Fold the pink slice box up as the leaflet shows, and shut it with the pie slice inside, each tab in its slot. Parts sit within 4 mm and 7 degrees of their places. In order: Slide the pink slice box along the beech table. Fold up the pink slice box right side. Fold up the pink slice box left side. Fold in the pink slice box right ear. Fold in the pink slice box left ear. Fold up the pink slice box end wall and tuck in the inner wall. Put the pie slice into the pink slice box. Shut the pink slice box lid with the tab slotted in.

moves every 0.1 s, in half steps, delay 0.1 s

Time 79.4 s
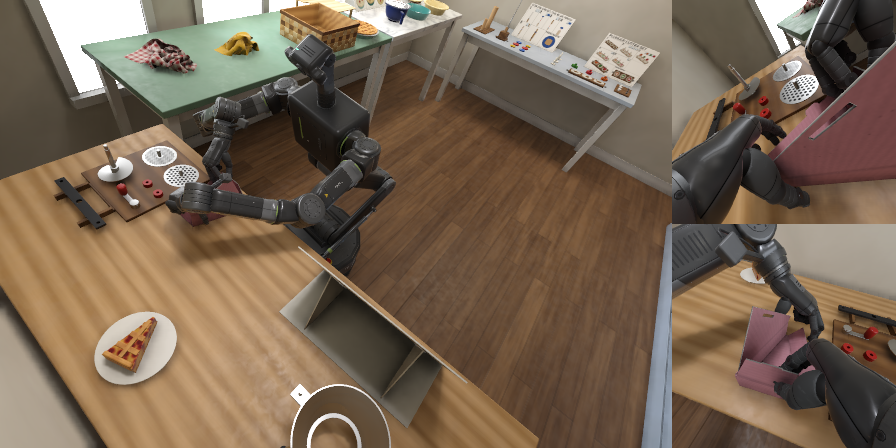C549 R443695451538589476435508424000t516542624i524552625m506553625r490543556l478542551e409699535 L423705423504598517579507440079t520505624i522409627m504413626r490460566l478461560e508683419

Lt504469500i501519498m500515498
Lt503467500i500519497m500514498
Li499519496m501514498
Rm499484491 L502498504i497518494m501513497
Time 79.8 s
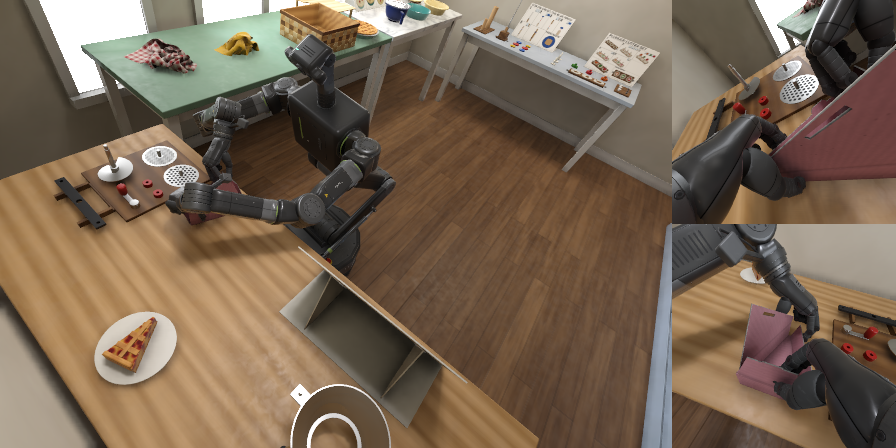C549 R443695451538589476435508424000t516542624i524552626m506552625r490543556l478542551e409699535 L423705423504599517579507440038t521485625i524432626m503431624r490459566l478461560e508683419

Lt503485499i497517493m501513496
Li497517492m501513495
Li498517492
hold
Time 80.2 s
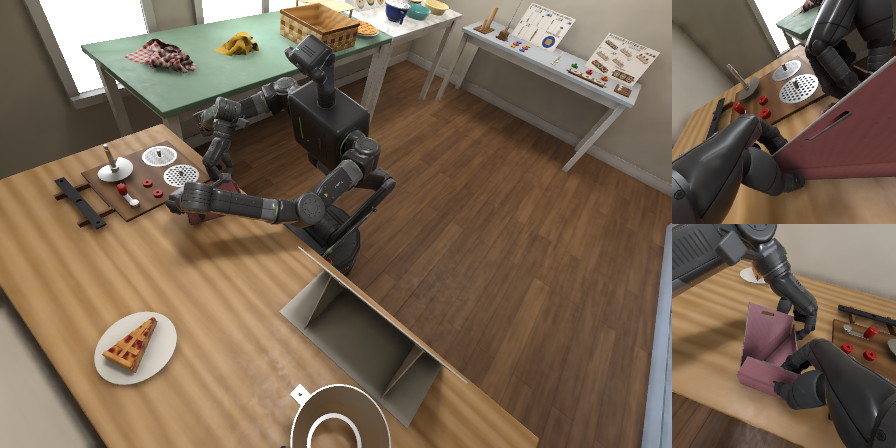C549 R443695451538589476435508424000t516542624i524552626m506552625r490543556l478542551e409699535 L423705423505599516579506439023t521484627i521445623m505448620r490459567l478461560e508682419

Li501512496m500508497
Rt504534481i493476487m499486492 Lt496482497i502506498m500505498
Rt501517493i497489495m500493496 Lt496464491i503499500m501498502r500500498l501500499
Rt500499500i500501500m499500500 L503504503t500448481i500507496m500504498r500500497l501500497
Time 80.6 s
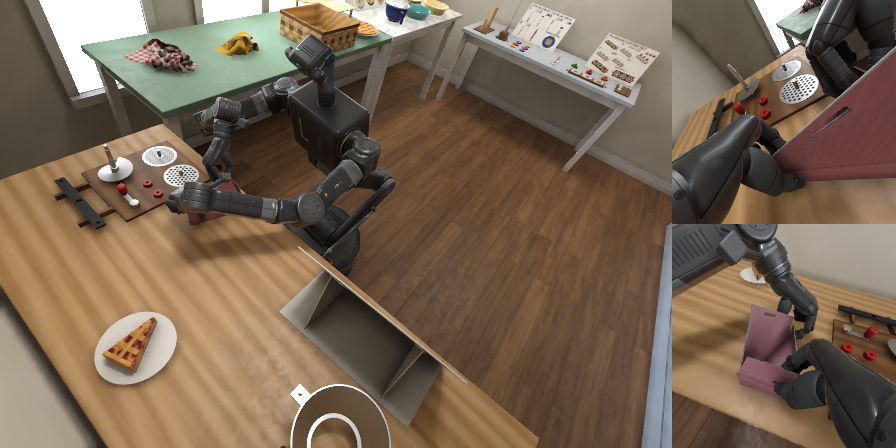C549 R443695451538589476435508424000t516542624i524552626m506552625r490543556l478542551e409699535 L423704423505599516579506439022t521485627i521446623m505451620r490459566l478461560e508682419

Rm498501500 L502504504t504442473i499515492m500512493
Rt500499500i500502500m499502500 L501506506t505448476i498519491m499516490r500500497l501500497
R506500508504496511500t500500499i500502500m500503500 L501506506t506449476i497521490m500517490r500500497
R517498517508490525500t500499499i500504500m500505500 L502508504m500518489r500500497l501500498
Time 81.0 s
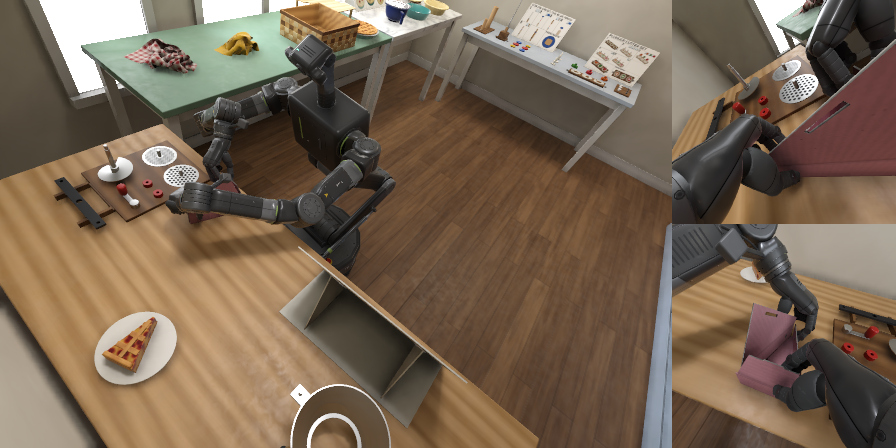C549 R443696451538589476435508424001t516537624i524553626m506553625r490543556l478542551e409699535 L423705423504599517579507439018t518477626i525441624m505446622r490459564l479461557e508682419

R525494523510486535500t499492500i500510500m500510501r500498503l500499504 Lt505449476r500500497l500500498
R526494525510486537500t499483500i500515500m500514501r500499503l500499503e488442490 Ll500500498
R525492526512484539500t499485500i500514500m500513500r500498506l501498505e481418497 Lr500499497l500500498
R527492527513484537500l500500503e482406500
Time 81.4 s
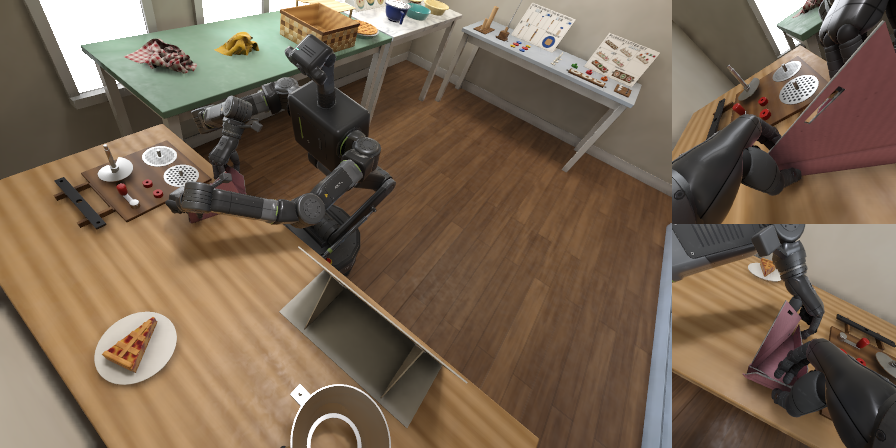C549 R447696455521596484441500420019t515529624i524563625m506563626r490542558l478541553e408693533 L423705423504599517579507439017t521475626i520441624m505446622r490459560l479461554e508683419

R528490529513486532500t500497500l500501503e493412496
R533486530511490525500t500501500m501501500r500500502l500500503e498422493 Lt502452477r500499497l500499499
R536478532508492515500r500500502e501422496
R541474535506496505500r500500502e503420500
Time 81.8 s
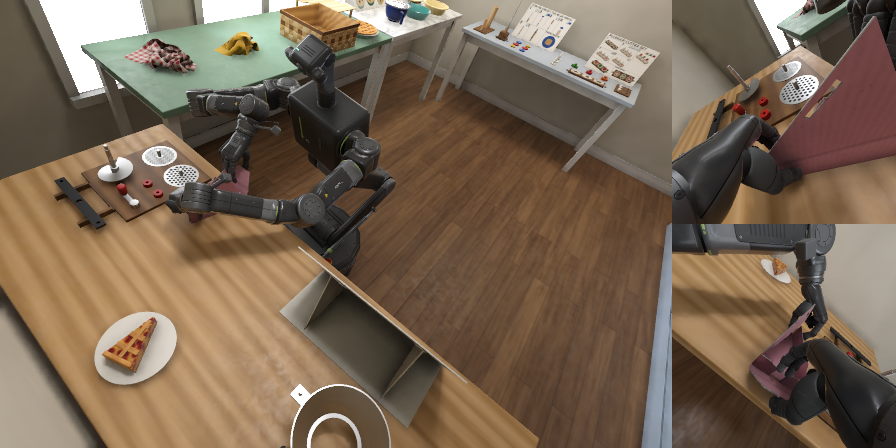C549 R451694461500600493449494414036t515521624i524572626m506571625r490541563l478541557e406675532 L423705423504599517579508439016t522475626i520440624m505446622r490458558l479461552e508683419

R542474537506498499500r500500502e506416508 Ll500499499
R545476540505500497500e508416512
R545482543505500497500l501499501e511426512 Lm500518488l500499500
R545486546505500497500e511440509
